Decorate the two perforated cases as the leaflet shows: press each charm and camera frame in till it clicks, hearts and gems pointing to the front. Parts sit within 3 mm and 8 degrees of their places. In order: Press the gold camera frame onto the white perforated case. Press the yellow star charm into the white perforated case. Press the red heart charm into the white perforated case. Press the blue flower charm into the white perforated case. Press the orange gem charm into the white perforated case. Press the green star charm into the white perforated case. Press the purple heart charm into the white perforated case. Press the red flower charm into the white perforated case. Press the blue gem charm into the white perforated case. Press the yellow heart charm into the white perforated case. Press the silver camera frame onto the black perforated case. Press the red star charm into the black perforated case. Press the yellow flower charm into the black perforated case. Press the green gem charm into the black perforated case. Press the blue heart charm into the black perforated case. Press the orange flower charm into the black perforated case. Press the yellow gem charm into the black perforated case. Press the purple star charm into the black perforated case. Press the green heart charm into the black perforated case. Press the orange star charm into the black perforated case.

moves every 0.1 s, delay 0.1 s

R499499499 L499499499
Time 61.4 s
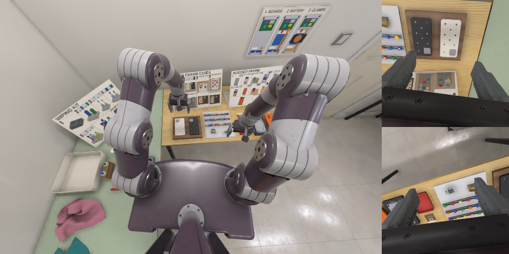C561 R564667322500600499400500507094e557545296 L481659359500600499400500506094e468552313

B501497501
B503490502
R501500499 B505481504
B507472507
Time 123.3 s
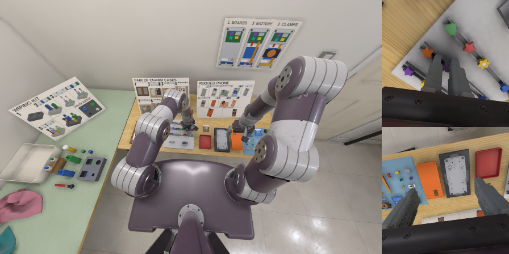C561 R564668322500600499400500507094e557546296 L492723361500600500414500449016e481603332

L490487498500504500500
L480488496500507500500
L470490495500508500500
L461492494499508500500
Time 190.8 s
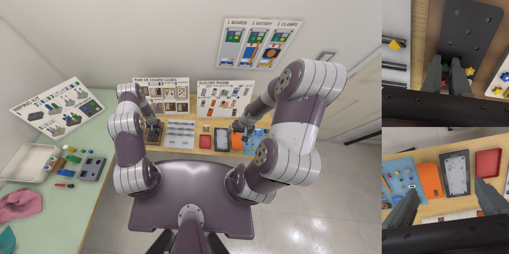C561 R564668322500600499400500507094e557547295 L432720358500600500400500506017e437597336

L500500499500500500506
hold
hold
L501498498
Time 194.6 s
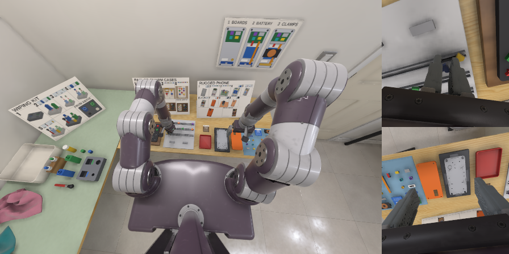C561 R564668322500600499400500507094e557547294 L457717351501600501414500551016e456591335

L452494502499484501500
L451498502499484501500
L457502501500484500500
L466504501500485500500
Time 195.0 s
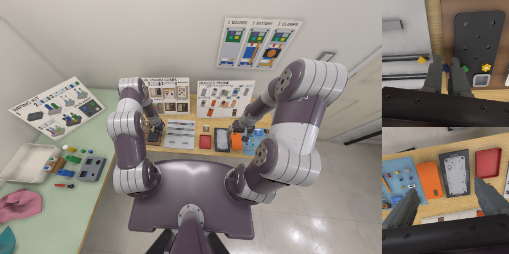C561 R565668322500600499400500507094e557547294 L438714352501600500404501528016e441589334

L477505500500487501500
L486506500500490501500
L494504500
L498501499
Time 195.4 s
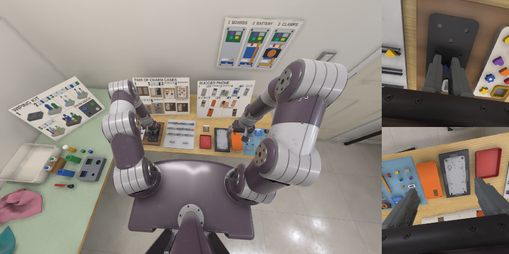C561 R565668322500600499400500507094e557547294 L427717353501600500400501509016e432593333

hold
hold
hold
L501502499500497500500
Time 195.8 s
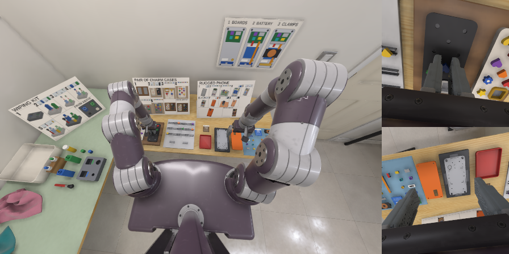C561 R565668322500600499400500507094e557547294 L426717352501600500400501508016e432593333

L502505499500495500500
L501507499
L500507499
L500506499
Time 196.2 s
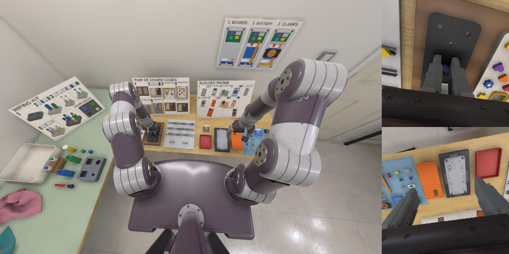C561 R565668322500600499400500507094e557547294 L427719352501600499400501504016e432595333

L500506499
L500507499
hold
hold
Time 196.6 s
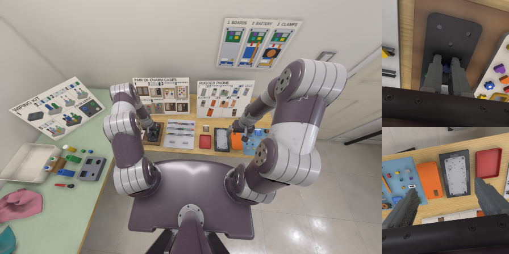C561 R564668322500600499400500507094e557547295 L426720353501600500400500504016e432596334

L500503499
L501500499500499500510
L501500499500499500506
hold
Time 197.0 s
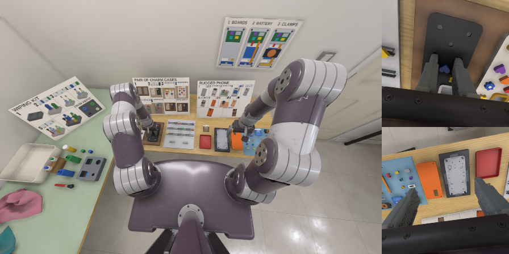C561 R565668322500600499400500507094e557547295 L427720353500600500400500503023e432596333

hold
L500498499
L500494499
L501490500
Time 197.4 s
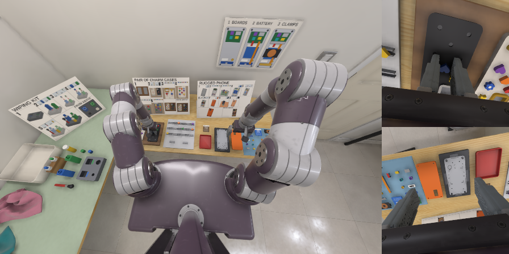C561 R565668322500600499400500507094e557547294 L427720352500600500400500503022e432596333

L508489503500497500500
L516490506500493500500
L525491510500492500500
L532493514500491500500
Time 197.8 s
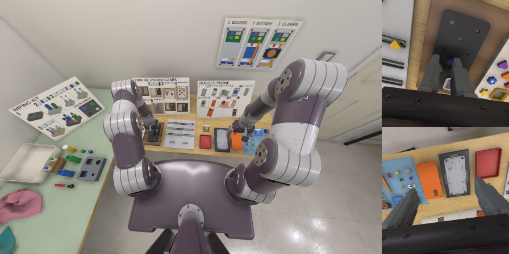C561 R565668322500600499400500507094e557547294 L432716355500600500400500496022e435592334

L539495517500491500500
L543497519500492500500
L544499520500492499500
L544500519501491499500
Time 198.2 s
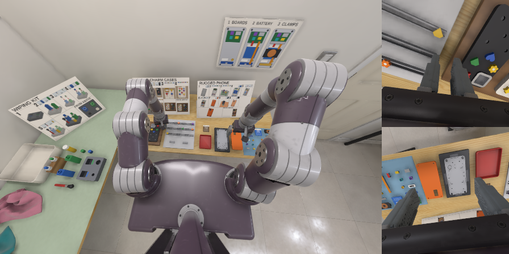C561 R565668322500600499400500507094e557547294 L449714363499600500401499483022e448592336

L542502518501491499500
L540504518500492499500
L534506515500492499500
L527507512501492500500
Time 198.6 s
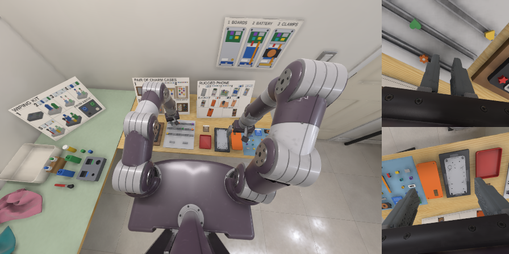C561 R564668322500600499400500507094e557547294 L467716371500600500405499470022e461597337

L518507508501493500500
L510507504501495499500
L505504501501497499500
L501501500
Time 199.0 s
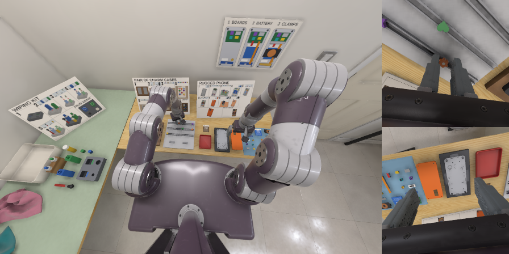C561 R564668321500600499400500507094e557547294 L473719374499600500408500461022e467602337

hold
hold
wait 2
L499504499499500500500
L500508499
